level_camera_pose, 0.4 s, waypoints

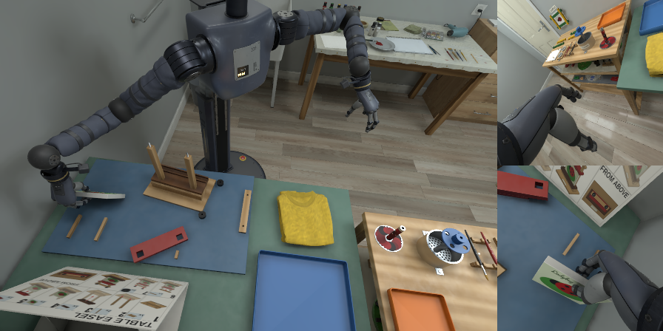R -533 803 450, 5 87 50, -8 50 -86, 10, tips 16 34 124, 24 59 125, 6 60 125, -10 40 63, -21 39 57. L 508 682 774, 0 100 0, -64 0 77, 92, tips 15 7 124, 24 -100 125, 6 -101 125, -10 -40 66, -21 -39 60. Base. Camera 922, 5 80 60, 100 -6 0
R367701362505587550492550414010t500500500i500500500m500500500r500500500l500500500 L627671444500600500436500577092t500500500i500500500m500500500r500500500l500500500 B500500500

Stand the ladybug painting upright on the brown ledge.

R370693363503594535488535407000t504531486i496482493m499485492r500500495l501501497 Lt500499500l499500499
